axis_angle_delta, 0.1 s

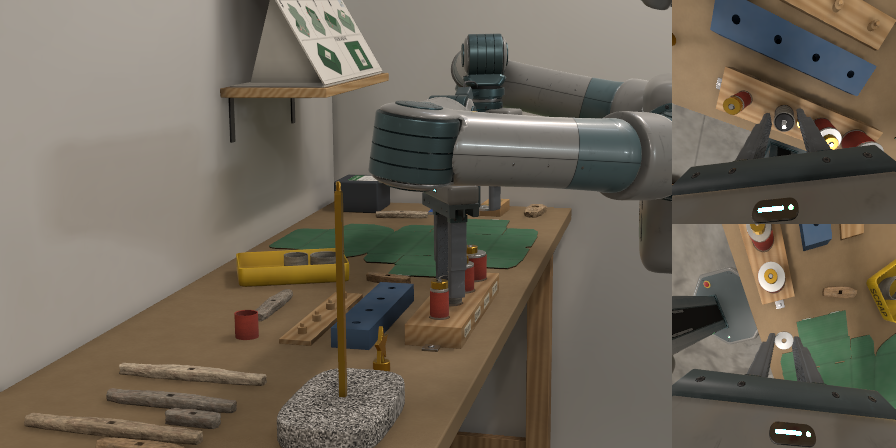R 406 -77 943, 0 0 -100, 93 -37 0, 33. L 406 204 860, 0 0 -100, 53 -85 0, 48. Base. Camera 47 1859 1290, 31 -93 -19, -95 -31 -2

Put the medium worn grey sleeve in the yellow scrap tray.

right position: 0.0 0.0 0.0; rotation: -0.58 -0.60 -0.55 0.1; gripper: 0.0
left position: 0.0 0.0 -0.3; rotation: -0.71 -0.70 0.13 0.2
base: 0.0 0.0 0.0
